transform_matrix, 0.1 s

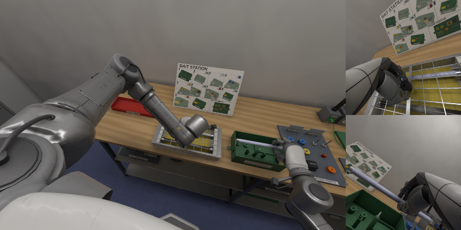R 604 -269 171, 66 12 -74, 73 13 67, 11, tips 16 37 134, 26 64 135, 7 64 135, -11 46 61. L 581 137 85, 0 -1 -100, -78 -62 1, 24, tips 15 -29 134, 26 -70 135, 6 -69 135, -11 -46 60. Base. Head 24 49. Camera 127 31 759, 60 26 -75, 40 -92 0
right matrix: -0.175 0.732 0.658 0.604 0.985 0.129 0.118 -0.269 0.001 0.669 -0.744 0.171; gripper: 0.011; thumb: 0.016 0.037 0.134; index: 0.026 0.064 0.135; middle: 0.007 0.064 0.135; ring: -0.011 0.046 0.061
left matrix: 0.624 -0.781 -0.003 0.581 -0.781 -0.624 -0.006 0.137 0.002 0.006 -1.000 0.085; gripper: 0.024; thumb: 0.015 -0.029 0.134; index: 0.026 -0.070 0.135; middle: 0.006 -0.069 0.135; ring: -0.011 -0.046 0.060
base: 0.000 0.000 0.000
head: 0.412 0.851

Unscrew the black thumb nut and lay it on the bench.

right matrix: -0.175 0.732 0.658 0.604 0.985 0.130 0.118 -0.269 0.001 0.668 -0.744 0.171; gripper: 0.000; thumb: 0.012 0.049 0.130; index: 0.025 0.059 0.133; middle: 0.007 0.059 0.133
left matrix: 0.618 -0.786 -0.003 0.581 -0.786 -0.618 -0.005 0.134 0.002 0.006 -1.000 0.086; gripper: 0.022; index: 0.026 -0.071 0.136; middle: 0.006 -0.070 0.135
